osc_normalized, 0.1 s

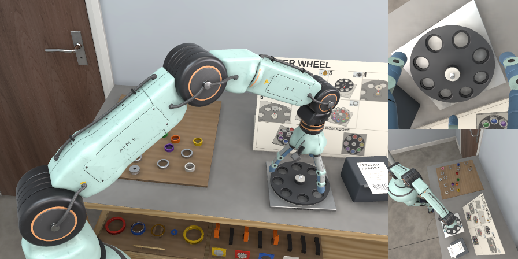R 280 -566 70, -1 0 -100, 88 47 0, 142, tips 0 -82 147, 71 41 147, -71 41 147. Base. Camera -483 -313 829, 78 5 -63, 5 -100 -2

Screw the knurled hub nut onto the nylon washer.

[0.003, 0.063, -0.001, 0.000, 0.000, 0.014, -0.83, 0.000, 0.084, 0.000, -0.051, -0.028, 0.005, 0.051, -0.028, 0.005, 0.000, 0.000, 0.000]
